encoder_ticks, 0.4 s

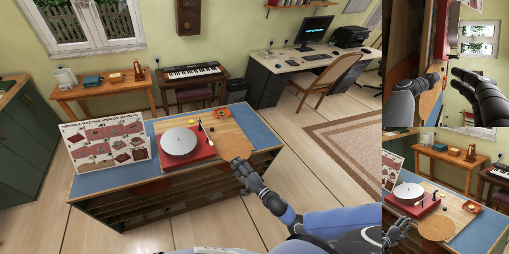R joints 28 72 -104 126 60 -8 40, 534 -296 949, 91 39 -17, 16 6 98, 22, tips 0 -22 176, 15 22 178, -15 23 178. Torso joints 868. Base. Head -7 46. Camera 132 -19 1685, 69 -8 -72, -12 -99 -1
2372,2864,862,3480,2731,1961,2507,22,0,-22,176,15,22,178,-15,23,178,868,0,0,2048,1971,2569

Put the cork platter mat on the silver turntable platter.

2327,2830,872,3325,2846,2053,2601,24,0,-24,176,15,22,178,-15,23,178,868,0,0,2048,1971,2569
